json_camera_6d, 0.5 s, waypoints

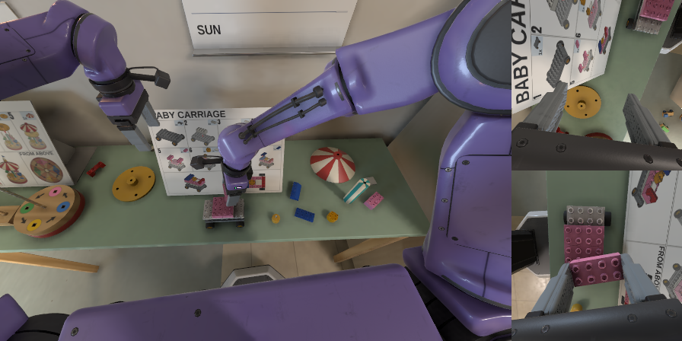R -78 62 546, -22 57 79, -26 -82 52, 63. L -272 -93 468, 0 56 83, 5 83 -56, 76. Base. Camera 618, 0 -55 -83
{"right": {"position": [-0.078, 0.062, 0.546], "rotation": [-0.941, 0.088, -0.328, -0.256, -0.817, 0.517], "gripper": 0.063}, "left": {"position": [-0.272, -0.093, 0.468], "rotation": [0.999, -0.039, 0.031, 0.049, 0.828, -0.558], "gripper": 0.076}, "base": [0.000, 0.000, 0.000]}

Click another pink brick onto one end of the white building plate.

{"right": {"position": [-0.146, 0.091, 0.547], "rotation": [-0.969, -0.097, -0.227, -0.046, -0.832, 0.552], "gripper": 0.052}, "left": {"position": [-0.273, -0.094, 0.468], "rotation": [0.999, -0.037, 0.034, 0.049, 0.829, -0.557], "gripper": 0.076}, "base": [0.000, 0.000, 0.001]}
